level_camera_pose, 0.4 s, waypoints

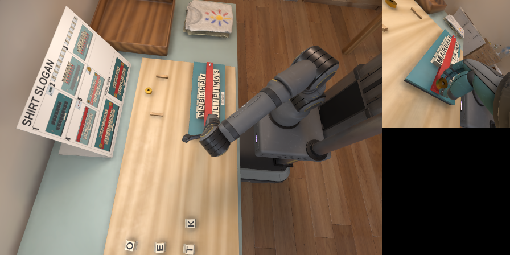R 108 680 268, 0 100 1, 25 -1 97, 19, tips 6 23 104, 21 55 105, 6 56 105. Base. Camera 739, 6 93 37, 100 -7 0
R527670317500600501525499597019t500500500i500500500m500500500 B500500500

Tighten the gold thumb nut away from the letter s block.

R527669317500600501526500597030t502493500i500507500m500506500
